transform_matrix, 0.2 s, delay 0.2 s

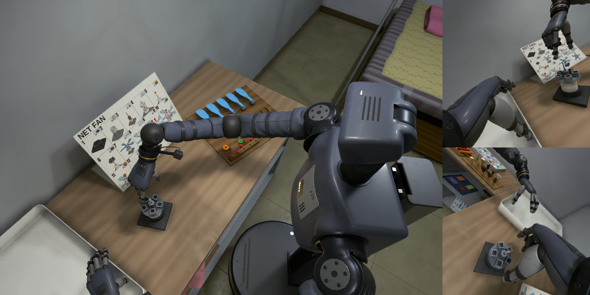R 612 -35 198, -2 0 -100, 30 95 -1, 62, tips 15 -5 124, 15 100 125, 6 43 74, -10 40 66, -21 39 60. L 669 213 151, 16 -54 -82, -67 55 -50, 96, tips 15 12 123, 21 -106 124, 4 -106 125, -13 -107 122, -28 -104 102. Base. Camera 358 361 1088, 2 -57 -82, -99 -11 5
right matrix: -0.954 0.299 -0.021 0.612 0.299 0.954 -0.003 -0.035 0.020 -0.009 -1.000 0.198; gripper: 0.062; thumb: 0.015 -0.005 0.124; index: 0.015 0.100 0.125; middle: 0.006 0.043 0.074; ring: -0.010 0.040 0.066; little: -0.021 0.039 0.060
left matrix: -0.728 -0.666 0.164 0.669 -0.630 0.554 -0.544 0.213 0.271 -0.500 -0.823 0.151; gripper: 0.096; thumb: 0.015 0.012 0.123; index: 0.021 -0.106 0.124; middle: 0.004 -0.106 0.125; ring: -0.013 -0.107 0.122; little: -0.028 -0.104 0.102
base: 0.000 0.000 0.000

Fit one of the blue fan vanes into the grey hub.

right matrix: -0.938 0.347 -0.017 0.587 0.347 0.938 0.002 -0.106 0.017 -0.004 -1.000 0.196; gripper: 0.032; thumb: 0.016 0.015 0.107; index: 0.016 0.080 0.110; ring: -0.010 0.040 0.065
left matrix: -0.728 -0.666 0.165 0.668 -0.630 0.554 -0.544 0.213 0.271 -0.499 -0.823 0.151
